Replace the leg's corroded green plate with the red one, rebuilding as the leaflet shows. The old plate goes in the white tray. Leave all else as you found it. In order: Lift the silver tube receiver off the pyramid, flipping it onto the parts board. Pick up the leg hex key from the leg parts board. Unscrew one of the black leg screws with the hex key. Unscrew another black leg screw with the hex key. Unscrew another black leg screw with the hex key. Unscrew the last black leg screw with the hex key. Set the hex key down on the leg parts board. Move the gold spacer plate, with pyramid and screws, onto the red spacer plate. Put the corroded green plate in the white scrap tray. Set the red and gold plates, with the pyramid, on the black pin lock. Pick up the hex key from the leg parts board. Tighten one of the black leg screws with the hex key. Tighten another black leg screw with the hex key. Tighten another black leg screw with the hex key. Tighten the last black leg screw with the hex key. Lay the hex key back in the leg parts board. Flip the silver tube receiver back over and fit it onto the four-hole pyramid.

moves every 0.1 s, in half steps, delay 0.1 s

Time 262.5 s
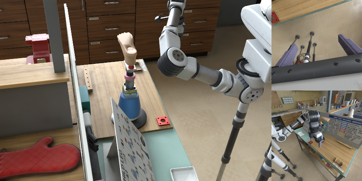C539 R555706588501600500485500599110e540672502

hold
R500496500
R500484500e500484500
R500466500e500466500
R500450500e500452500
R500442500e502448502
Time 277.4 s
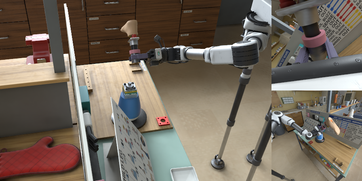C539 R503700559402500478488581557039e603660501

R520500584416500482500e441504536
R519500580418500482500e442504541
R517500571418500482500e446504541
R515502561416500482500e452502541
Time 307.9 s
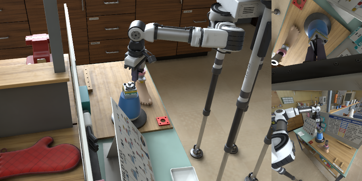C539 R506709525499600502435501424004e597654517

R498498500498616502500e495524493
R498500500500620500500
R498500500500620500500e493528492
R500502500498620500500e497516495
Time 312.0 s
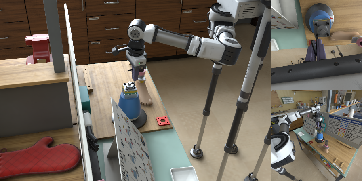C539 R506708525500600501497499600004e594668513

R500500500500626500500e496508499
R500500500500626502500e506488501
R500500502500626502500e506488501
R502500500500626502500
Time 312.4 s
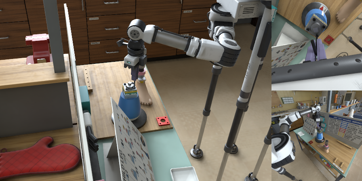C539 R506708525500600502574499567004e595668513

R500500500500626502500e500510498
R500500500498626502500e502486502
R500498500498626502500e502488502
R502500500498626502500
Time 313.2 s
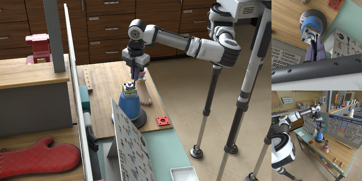C539 R506709525500600502563501422004e595668513

R500506500500546502500
R500510498500518500500
R500512500500506500500
hold
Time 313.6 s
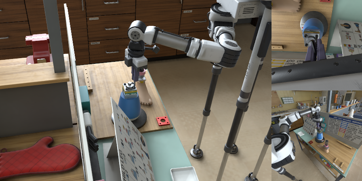C539 R506711525499600502545502411004e595670513

R500504500
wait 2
R500504500500450500500e504492501
R500504500500402498500
R500504500500374498500e501478504
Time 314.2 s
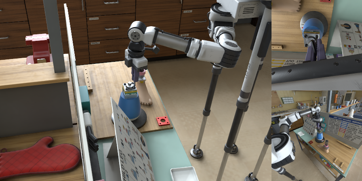C539 R506711525499600502562502422004e595668513

R498504500500372498500
R500504500500370498500e505474505
R498504500500370498500
R498502500500370498500e505470507
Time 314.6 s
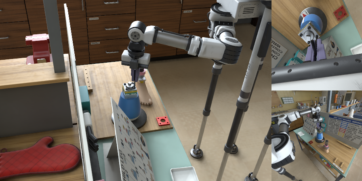C539 R506711525499600502600501497004e596664514

R498502500500370498500
R500502498500370498500e504468509
R500502498500372500500
R500502498500372500500e502466511
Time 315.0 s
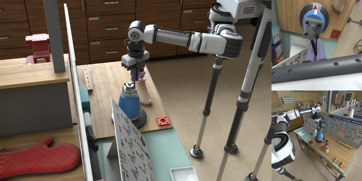C539 R506711525499600502565499576004e596658515

R500502498500372498500e499488504
R500502498502372498500
R500502498502374498500
R500502498500372498500e498502500
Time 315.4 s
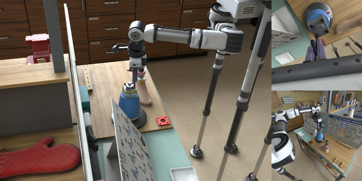C539 R506711525499600502483498599004e597656516

R500502498500372498500
R500502498500372498500e498508498
R500502498500372498500
R500502500500372498500
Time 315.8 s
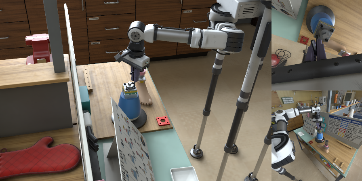C539 R506710525500600502408499540004e596656516

R500502500500372500500e503506497
R500502500500372500500
R500502500502372500500e503508497
R500502500502372498500
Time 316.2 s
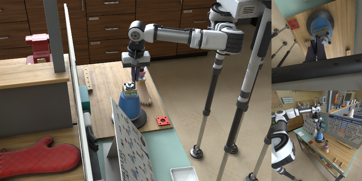C539 R506710525500600501411500454004e597656516

R500500500500380500500
R500492500500422500500
R500484500500474500500
R500484500500542500500
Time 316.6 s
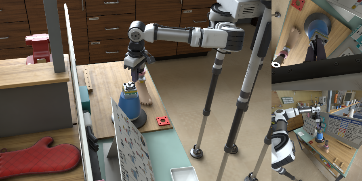C539 R506709525500600502449501414004e597654517

R500494500500594502500
R500500500500622502500e496534489
R498502498498626500500
R498500500498626500500e493516496
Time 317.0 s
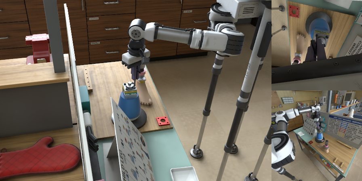C539 R506708525499600502404500470004e596660515

R498500500500626500500e497510497
R500500500500626502500
R500500500500626502500e495522495
R500500502498626502500
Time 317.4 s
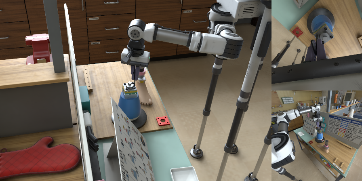C539 R506708525499600502416498554004e596663514

R500500502498626500500e495520497
R500500502498626500500
R500500500500626500500e495520497
R500500500500626502500
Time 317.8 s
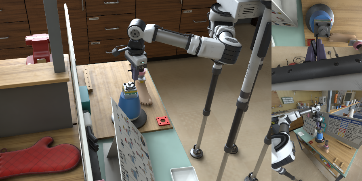C539 R506708525500600501487499599004e594668513

R500500500500626502500e500498500
R500500502498626502500e506488501
R500500500498626502500e502494500
R502500500500626500500
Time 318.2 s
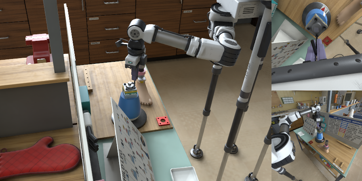C539 R506708525499600501567500574004e594668513

R500500500500626500500e500502500
R500500500500626502500e502486502
R500500500500626502500
R502500500500626502500e498512498
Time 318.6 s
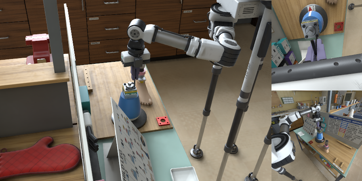C539 R506708525499600501600501496004e594668513

R500502500500626502500e502498500
R500502500498626502500e502486502
R502502500498620502500e502496500
R500504500500586500500
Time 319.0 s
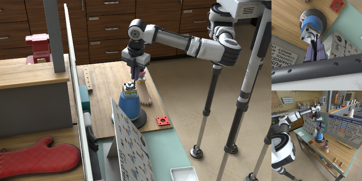C539 R506709525499600501563501422004e595668513

R500506498500548500500
R500510500500518500500
R502512500
hold
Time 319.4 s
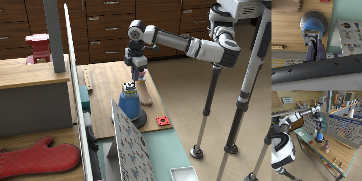C539 R506710525499600501544501410004e595670513

R500504500
hold
hold
R500504500500452498500e504492501
R500504500502402498500e503482503
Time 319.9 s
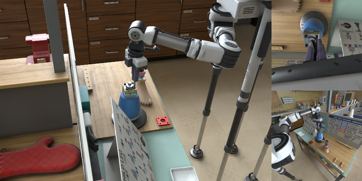C539 R506710525499600501553501415004e595669513

R500504500502374498500
R500504500500370498500e501478504
R498504500500370498500
R498504500500370498500e503472507
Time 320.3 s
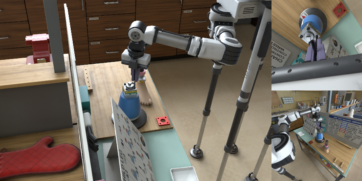C539 R506710525499600502600501496004e596665514

R498502500500370498500
R500502500500370498500e507468508
R500502498500370498500
R500502498500372498500e504468509
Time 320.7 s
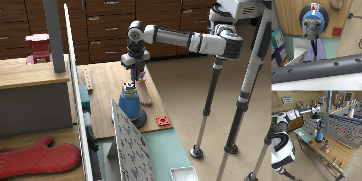C539 R506710525499600501574500568004e596660515

R500502498500372498500
R500502498500372498500e501488504
R500502498500372498500
R500502498502372498500
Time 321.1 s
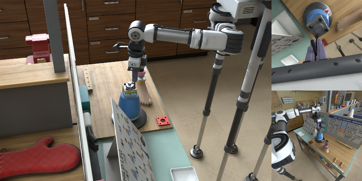C539 R506710525499600502495498600004e597657516

R500502498500372498500e500500500
R500502498500372498500
R500502498500372498500e500500500
R500502498500372498500e500500500
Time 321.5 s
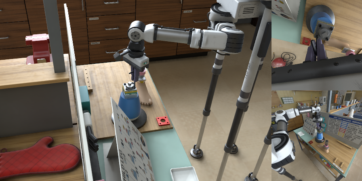C539 R506710525499600502419499559004e597656516

R500502500500372498500
R500502500500372498500e500506498
R500502500500372500500
R500502500502372500500
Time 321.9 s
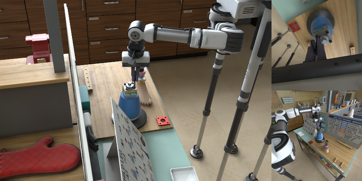C539 R506710525500600501406500465004e596656516

R500502500502372500500e502504498
R500500500500380498500
R500492500500420498500
R500484500500474500500
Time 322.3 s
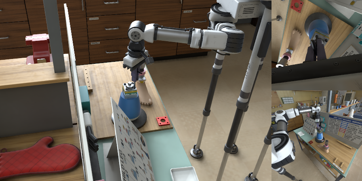C539 R506710525500600502447501415004e596655516

R500484500500542502500
R500492500500594502500e499518494
R500502498500620500500e496526491
R498500500498626500500
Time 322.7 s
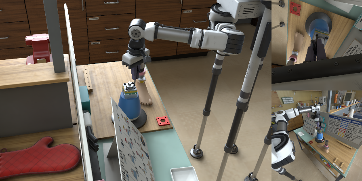C539 R506708525499600502413500450004e596658516

R500500500498626502500e495518495
R500500502500626502500e497512497
R500500500500626500500
R498500500500626500500e493524494
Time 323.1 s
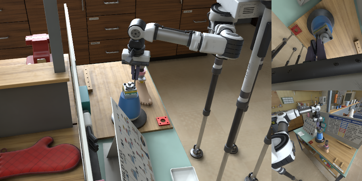C539 R506708525500600502406499534004e596662514

R498502500498626502500
R500500500498626502500e499520496
R500500502500626502500
R500500502500626500500e497518497
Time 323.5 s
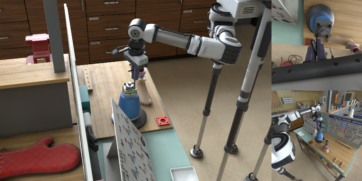C539 R506708525499600501466498594004e595667513

R500500502500626500500
R500500500498626502500e500490502
R500500500498626502500e506490501
R500500500498626502500e502496500
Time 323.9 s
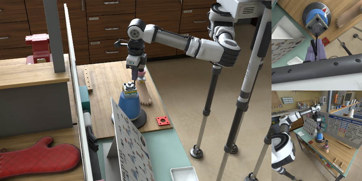C539 R506708525499600501559500581004e594667513

R500500500500626500500
R500500500500626500500e502496500
R502500500500626502500e506488501
R502498500500628502500
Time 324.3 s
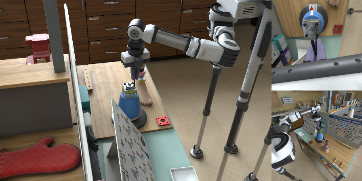C539 R506708525499600501600500507004e594667513

R502500500500628502500e497516497
R500502500500626502500e502494500
R500502500498626502500e506488501
R502502500498620502500e500498500
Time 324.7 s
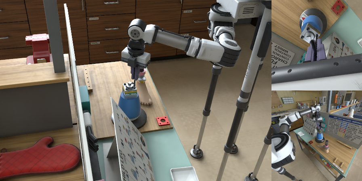C539 R506708525499600501570501428004e595667513

R500506500500586500500
R500508498500546500500
R500510498500516500500
R500510500500506500500
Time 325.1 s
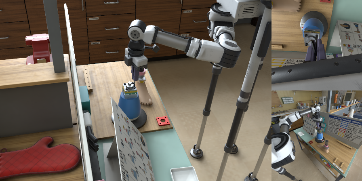C539 R506710525499600501545502410004e595670513

R500508500
hold
hold
R500504500500450500500e500490502
R500504500500400498500
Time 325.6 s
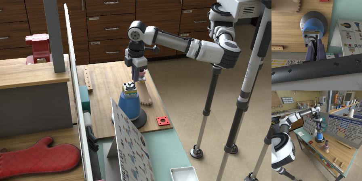C539 R506710525499600501552502415004e595670513

R500504500500372498500e505480503
R498504500500372498500e503476505
R498504500500370498500e505472505
R498504500500370498500
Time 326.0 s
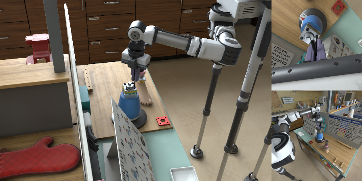C539 R506710525500600502597501474004e595665514

R500502500500370500500e505474505
R500502500500370500500e505472507
R500502498500370498500e502470509
R498502498502372498500e502470509
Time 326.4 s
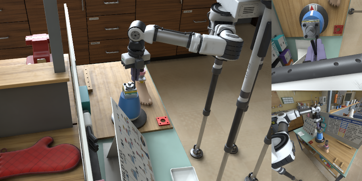C539 R506710525499600501574500568004e596660515

R500502498500372498500
R500502498500372498500
R500502498500372498500e500498502
R500502498500372498500
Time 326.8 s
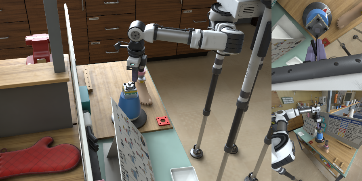C539 R506710525499600502495498600004e596656516

R500502498500372498500e498508498
R500502498500372498500
R500502498500372498500
R500502498500372500500e502498500
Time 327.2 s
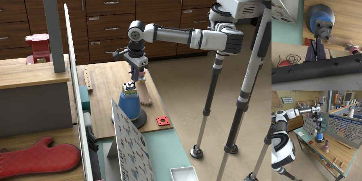C539 R506710525500600502420499559004e596656516

R500502500500372500500
R500502500500372500500e502504498
R500502500502372498500
R500502498502372498500
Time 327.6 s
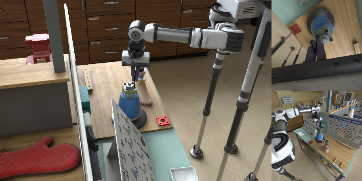C539 R506710525499600501401500486004e597656516

R500502500502372498500
R500502500500380500500
R500494500500420500500
R500486500500474500500e500500500
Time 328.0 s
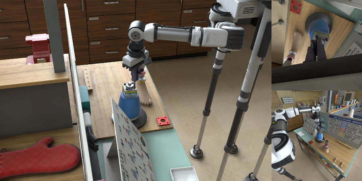C539 R506710525499600502447501415004e597652517

R500484500500542500500e496526491
R500492500498594502500e495538487
R498498500498620502500e497538487
R498500500498626502500
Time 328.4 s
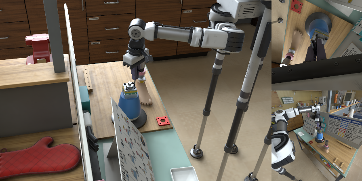C539 R506708525499600501419500442004e597658515

R500500500500626500500e497518495
R500502500500626500500e498510498
R500500500498626500500
R500500502498626500500e495524495
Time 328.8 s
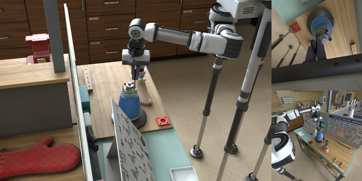C539 R506708525499600502406499534004e596662514

R498500502500626500500
R498500500500626502500e497522495
R500500500500626502500
R502500500498626502500e497516497
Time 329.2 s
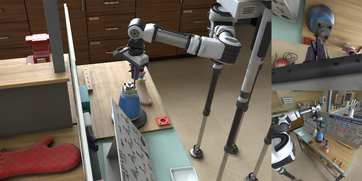C539 R506708525499600502466498594004e595667513

R500500502498626502500e494512499
R500500500498626500500e502490502
R500500500500626500500e500490502
R500500500500626500500
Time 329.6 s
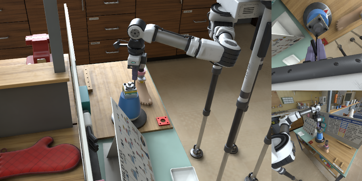C539 R506708525500600501550499587004e594667513

R500500502500626502500e497514497
R500500500500626502500e504492501
R502500500500626502500e506488501
R502500500500626502500
